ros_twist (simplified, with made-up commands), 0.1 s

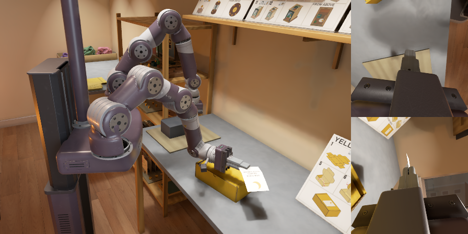R 535 -117 168, 71 -70 1, -1 1 100, 0. L 381 222 182, 1 0 -100, -100 -1 -1, 0. Base. Camera 177 -967 756, 10 91 -40, 99 -10 2

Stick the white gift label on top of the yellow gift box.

right_twist: {linear: {x: -0.013, y: 0.018, z: -0.005}, angular: {x: -0.03, y: 0.00, z: 0.48}}
right_gripper: {position: 0.000}
left_twist: {linear: {x: 0.004, y: -0.008, z: 0.000}, angular: {x: 0.00, y: 0.00, z: 0.00}}
left_gripper: {position: 0.001}
cmd_vel: {linear: {x: 0.000, y: 0.000}, angular: {z: 0.00}}
